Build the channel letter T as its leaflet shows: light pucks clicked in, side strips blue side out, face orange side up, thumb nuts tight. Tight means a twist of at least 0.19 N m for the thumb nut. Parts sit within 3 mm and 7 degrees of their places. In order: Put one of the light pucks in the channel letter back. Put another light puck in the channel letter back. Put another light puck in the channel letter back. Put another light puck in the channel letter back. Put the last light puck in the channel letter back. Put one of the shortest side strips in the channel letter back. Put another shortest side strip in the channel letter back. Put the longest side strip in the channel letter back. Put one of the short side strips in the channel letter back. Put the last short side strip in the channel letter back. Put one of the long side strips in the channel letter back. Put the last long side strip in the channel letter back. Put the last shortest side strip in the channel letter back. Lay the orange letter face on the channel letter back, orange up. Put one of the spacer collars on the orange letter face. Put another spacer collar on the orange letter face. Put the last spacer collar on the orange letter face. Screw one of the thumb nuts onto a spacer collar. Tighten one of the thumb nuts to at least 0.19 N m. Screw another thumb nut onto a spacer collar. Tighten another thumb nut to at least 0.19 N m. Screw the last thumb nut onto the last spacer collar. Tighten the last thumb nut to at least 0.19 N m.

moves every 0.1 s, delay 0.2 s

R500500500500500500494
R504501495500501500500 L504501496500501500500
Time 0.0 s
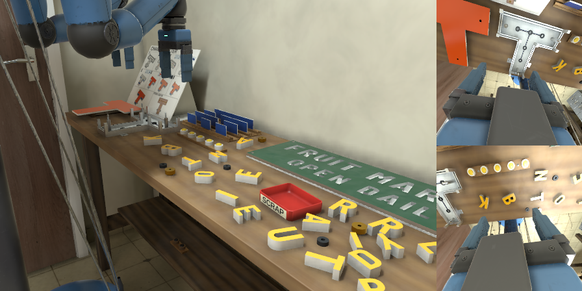C519 R473537509500600500563500423094e441504440 L416537586500600500563500423094e374504523

R510502488500502500480 L511502490500502500500
R518502478500504500500 L521501480500504500500
R527502468500506500481 L532500471500506500500
R532501461500507500500 L538499466500507500500
R534500460500508500485 L539499464500508500500
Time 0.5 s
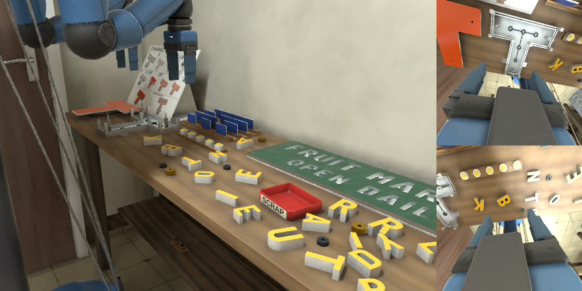C519 R482538498500600500558500418059e440504435 L427538576500600500557500418094e375504521

R534500459499508500500 L540499464500508499500
R534500459499508499493 L540500464499508499500
R532500459499508499500 L539500465499508500500
R530500458499508500500 L539500465499508500500
R529502456499508500500 L540500464499508500500
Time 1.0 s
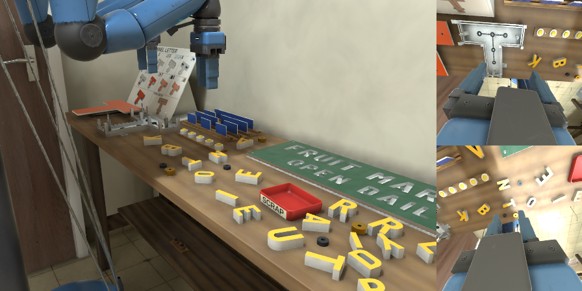C519 R499538478500600500546500411038e438504432 L447538558500600501546501411094e381504521

R527506454500508499500 L540500464500508499500
R525509453500508499500 L540500464500507499500
R524509453499508500500 L540500464499507500500
R524509454499508500500 L540500464499508500500
R525509454499508499500 L540501464500508499500
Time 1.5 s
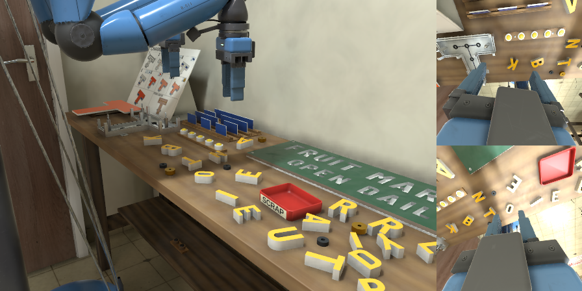C519 R513542453499600501532501405038e439504432 L469538538499600500532501405094e394501521

R525509455499507499500 L539501465500508499500
R524509455499507500500 L538500466499508500500
R521508461499507500500 L533499471499506500500
R515505472499505499500 L523499479500504499500
R508502484 L513500488500503499500
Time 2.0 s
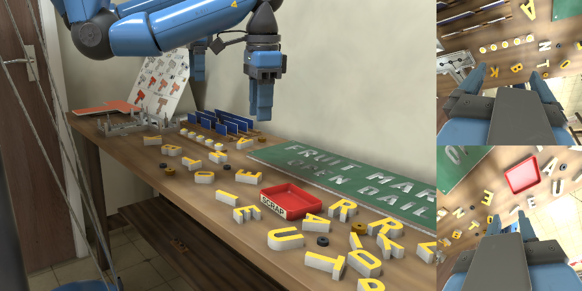C519 R527547428500600500517501402038e448504431 L491538519499600500518500402094e412494517

hold
hold
hold
hold
hold
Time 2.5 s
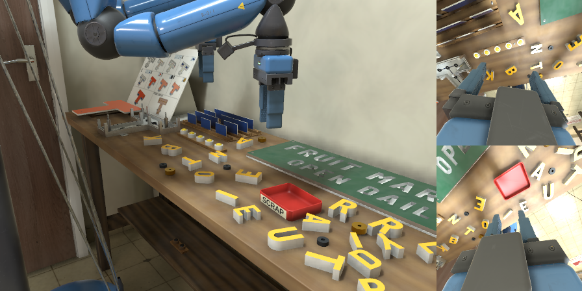C519 R528547425501600500517500401038e450504431 L493539517500600500516500401094e414492516

R501501499
hold
R501500500
hold
hold
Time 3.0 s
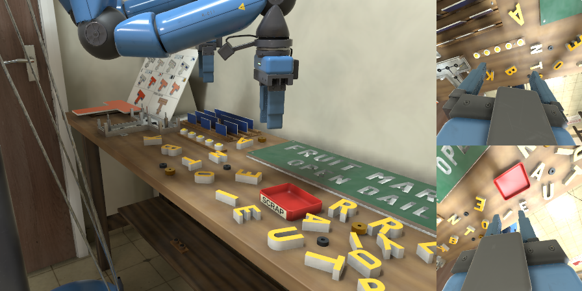C519 R528548425500600500517500401038e450504431 L493539517500600500516500401094e414493516

hold
B500501501
B499504509
B498511523
R498498501500501500500 B497518539
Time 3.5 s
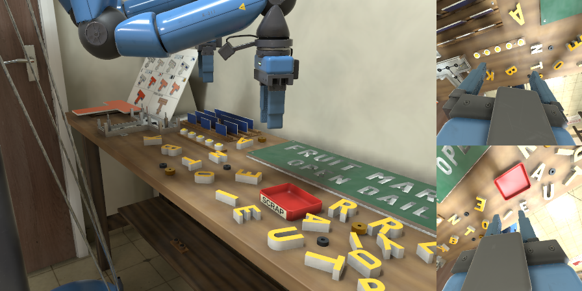C519 R529548426500600500518500402038e450504432 L492539518500600500517500401094e413493517

R497497503 L497499503 B496524551
B495529561
B495532568
B494532570
B494531568
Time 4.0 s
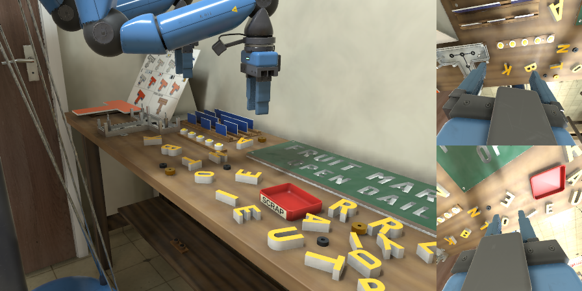C519 R522547464500600500536500407038e444504453 L468539547500600500536500407094e391492529

B494529563
B495525555
B496520544
B498513530
B499506515
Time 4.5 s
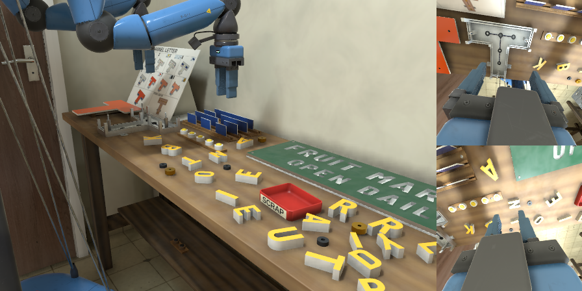C519 R504547505501600500557499418038e432504475 L432538573500600500557500418094e363493537

hold
hold
hold
hold
hold
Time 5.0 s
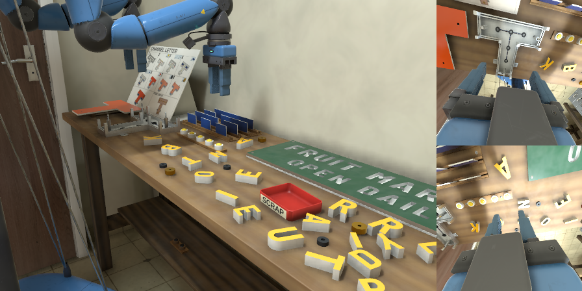C519 R504548507500600500558500419038e430504477 L431539573500600500558500419094e360493537

B500500500
R499502500 L499502500
R501509499e500509500 L501509499e500509500
R502517499e500518500 L502517499e500518500
R501523500e500522500 L501522500e500522500
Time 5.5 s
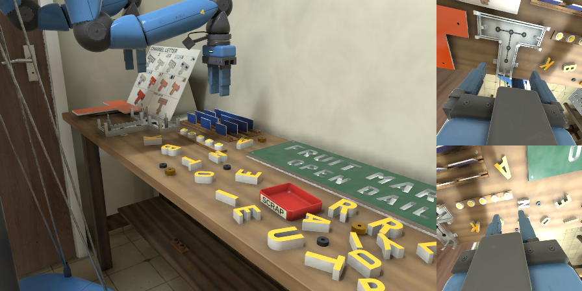C519 R503549507500600500558500419038e430505477 L430540574500600500558500419094e360494537

R500526501e499521500 L500526501e499521500
R499523501e499520500 L499524501e499521500
R499519500e500520500 L499519500e500520500
R499519499e500520500 L499518499e500520500
R500520499e500520500 L500519499e500520500
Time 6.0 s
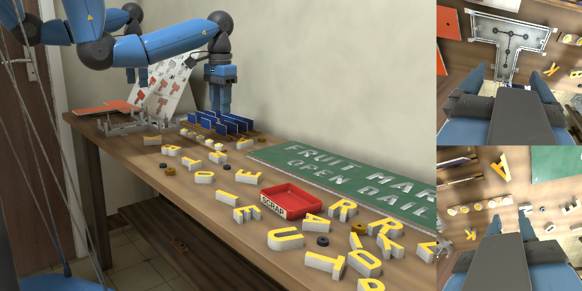C519 R503562507500600500558500419038e430516477 L431553574500600500558500419094e360505537

R500520500e500520500 L500520500e500520500
R500519500e500520500 L500519500e500520500
R500515500e501520500 L500516500e501520500
R500508500e501515501 L500508500e501515500
R500501500
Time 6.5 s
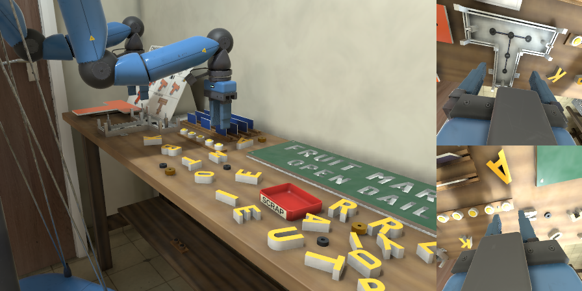C519 R503573507500600500558500419038e430528477 L431564573500600500558500419094e360517537

hold
hold
hold
R499501500
R498506502
R498511503
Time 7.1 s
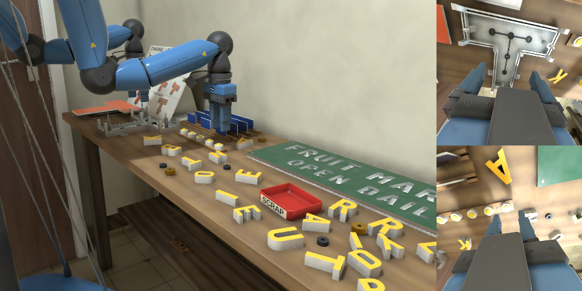C519 R503573507500600500558500419038e430529477 L431564573500600500558500419094e360518537

R497513503
R497512502
R498507501
R499502501
hold
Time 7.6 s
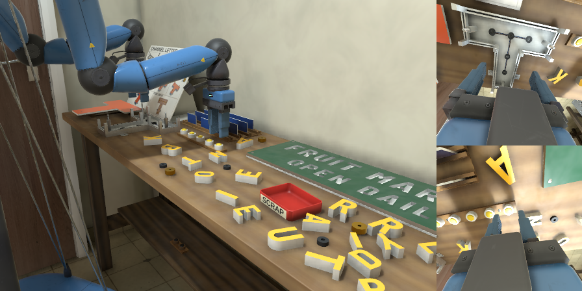C519 R502579508500600500558500419038e429529477 L431564573500600500558500419094e360518537

hold
hold
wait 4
R500505500 L490500498500498500500
R501510500 L477500495500496500500
R500515500 L461501492500493500500
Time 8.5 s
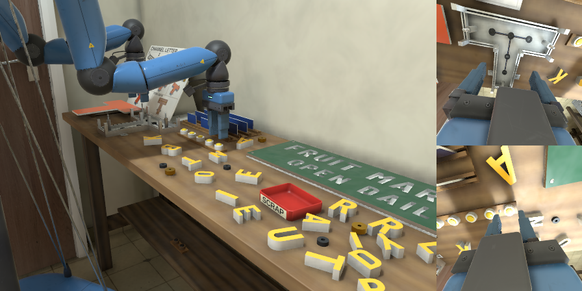C519 R502580509500600500558500419038e429529477 L429564573500600500559500420094e359519537

R500516500 L449501489500491500500
R499513499 L444501488500490500500
R500509499500500500462 L443501488500490500500
R500505500 L442501487500490501500
L442501487500489501500
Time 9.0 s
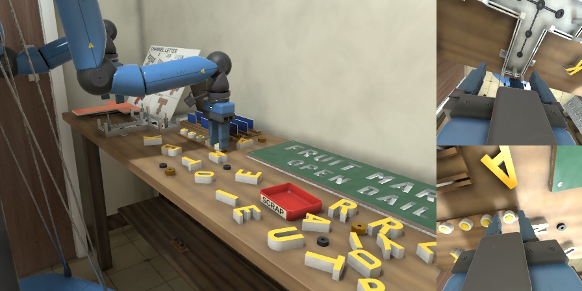C519 R502587508500600500558500419038e429529477 L399564567501600500573500432094e337528527

L442502488500489501500
L442502488499489500500
L442501488499490500500
L442501488500490501500
L442501488500489501500
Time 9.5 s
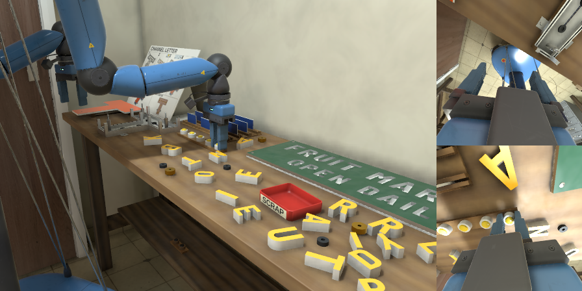C519 R502587509500600500558500419024e429529477 L368565560501600500585499448094e313529510

L442501488500489501500
L443502488500490501500
L446502489500491501500
L458501491501492501500
L472500494501495501500
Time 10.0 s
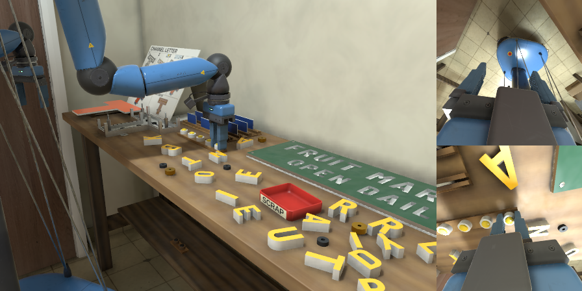C519 R502587508500600500558500419024e429529477 L340566554501600499593499463094e304523484

L486501497500498501500
hold
L499500501
hold
hold
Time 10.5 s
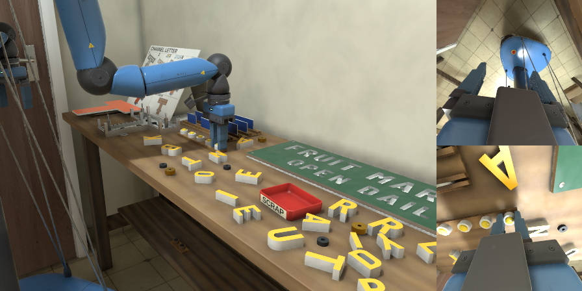C519 R502587509500600500558500419024e429529477 L332566552500600500595500468094e307520477

R500493500
R500485500
R499473501
R496463504
R488466516 L500500500
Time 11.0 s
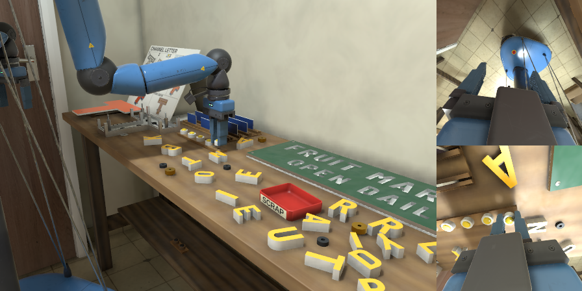C519 R502581509500600500558500419024e429529477 L332566552500600500595500468094e307520477

R478476528
R468488540
R461496548
R459499552
R459500552
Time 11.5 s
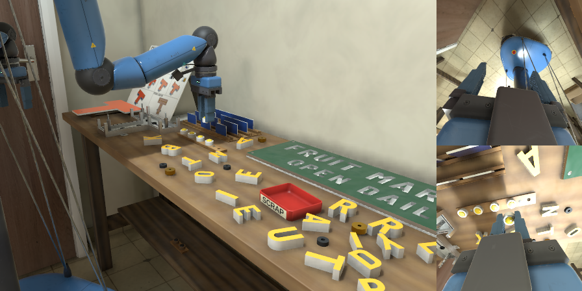C519 R489570525501600499558499419024e427529478 L332566552500600500595500468094e307520478

R458500552
R458500552
R459500552
R459500552
R459500553
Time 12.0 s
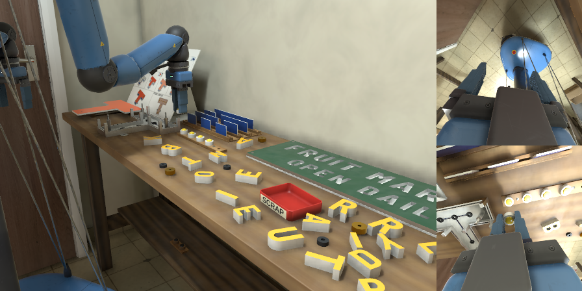C519 R466569553501600499558499419024e427529486 L332566552500600500595500468094e307520478

R459500553
R459499552
R460500551501499500500
R463504547
R468510540
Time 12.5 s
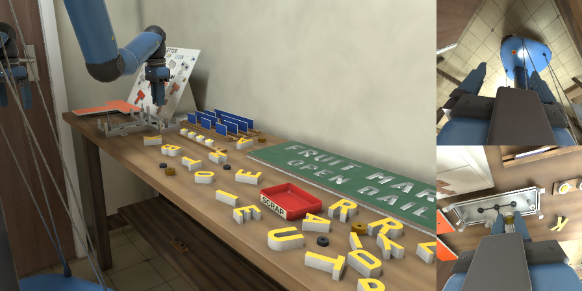C519 R443569582501600500559499419024e426524505 L332566552500600500595500468094e307520478

R480522526
R491532512
R498530504
R500522500
R501511499
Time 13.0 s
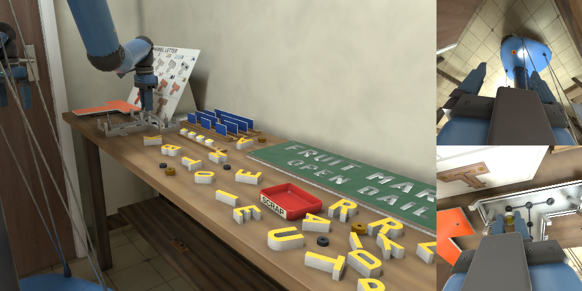C519 R434582594500600500559500419024e424520514 L332566552500600500595500468094e307520477

hold
R500500500
hold
R500501500
R500504500
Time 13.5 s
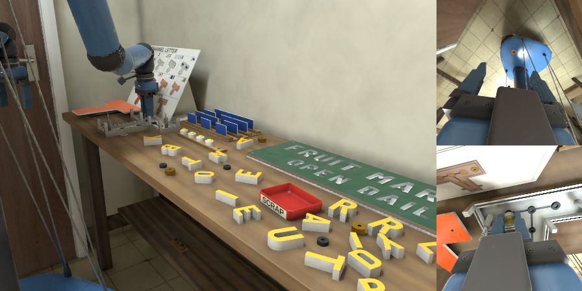C519 R434584594500600500559500419024e424520514 L332566552500600500595500468094e307520477

R500506501
R500506501
R500505500
R500503500
hold
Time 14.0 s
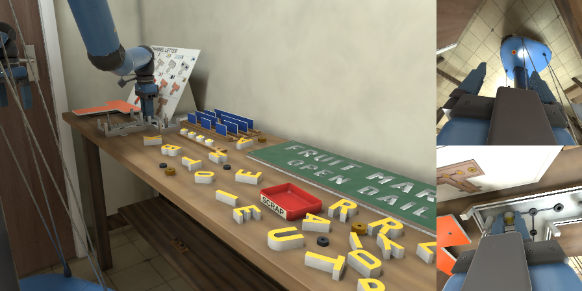C519 R434587594500600500559500419024e424519515 L332566552500600500595500468094e307520478

hold
R500505500
R500509500
R500512500
R500515499
R500515500
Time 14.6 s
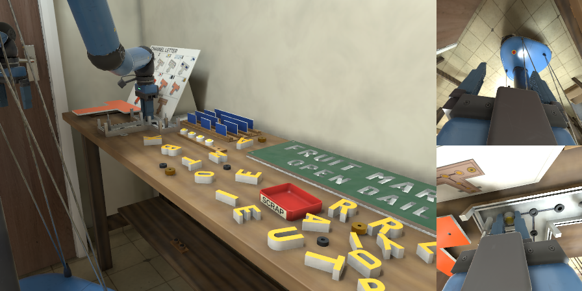C519 R434587594501600501559500419024e424519515 L332565552500600500595500468094e307520477

hold
R500515500499500501500
hold
hold
R500511500
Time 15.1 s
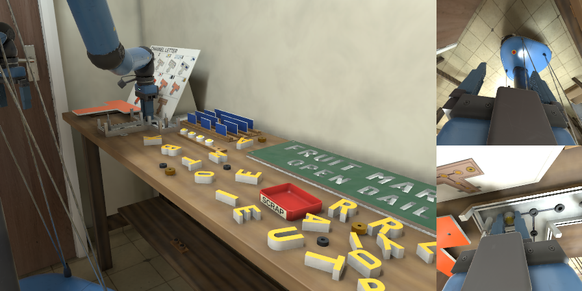C519 R434587594500600500559500419024e424519516 L332566551500600500595500468094e307520477

R500508500
R500504500
R500501500500500500510
R500500500
hold
hold
